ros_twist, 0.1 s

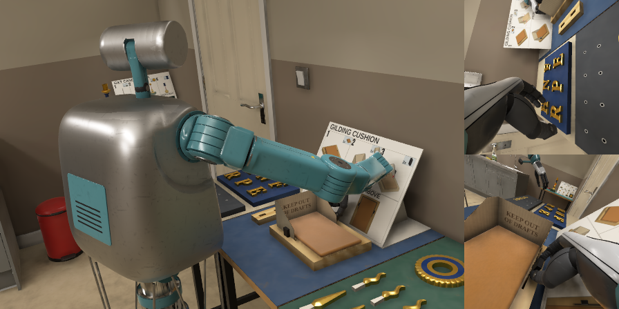R 504 -259 844, -32 16 -93, 40 92 3, 8, tips 16 30 124, 17 61 126, 7 45 62. L 515 307 935, 44 25 -86, -55 83 -4, 50, tips 15 -14 125, 21 -79 126, 4 -79 126. Base. Camera -595 -969 1519, 66 68 -32, 68 -72 -11

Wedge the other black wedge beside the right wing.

right_twist: {linear: {x: 0.000, y: 0.000, z: 0.000}, angular: {x: 0.00, y: 0.00, z: 0.00}}
right_gripper: {position: 0.000}
right_thumb: {thumb_x: -0.010, thumb_y: -0.091, thumb_z: 0.020}
right_index: {index_x: -0.011, index_y: 0.100, index_z: 0.030}
right_middle: {middle_x: 0.000, middle_y: 0.000, middle_z: 0.000}
left_twist: {linear: {x: 0.000, y: 0.000, z: 0.000}, angular: {x: 0.00, y: 0.00, z: 0.00}}
left_gripper: {position: 0.050}
left_thumb: {thumb_x: 0.000, thumb_y: 0.000, thumb_z: 0.000}
left_index: {index_x: 0.000, index_y: 0.000, index_z: 0.000}
left_middle: {middle_x: 0.000, middle_y: 0.000, middle_z: 0.000}
cmd_vel: {linear: {x: 0.000, y: 0.000}, angular: {z: 0.00}}
